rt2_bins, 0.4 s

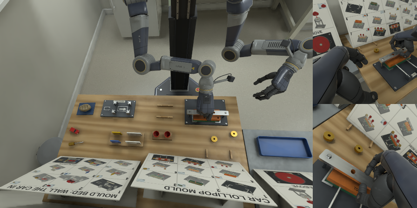R 459 122 877, 2 3 -100, 100 1 2, 10, tips 18 29 107, 18 63 108, 7 45 63, -10 42 56, -22 42 51. L 375 337 971, -1 -59 -81, -97 21 -14, 64, tips 15 -7 124, 24 -86 125, 6 -87 125, -10 -40 66, -22 -39 59. Base. Camera 805 -30 1647, -45 -12 -88, -7 99 -10

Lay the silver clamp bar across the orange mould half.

0 128 128 118 128 127 128 255 128 128 128 128 128 128 128 128 128 128 128 128 128 128 128 128 128 128 128 128 128 84 128 128 128 128 128 128 128 128 128 128 128 128 128 128 128 128 128 128
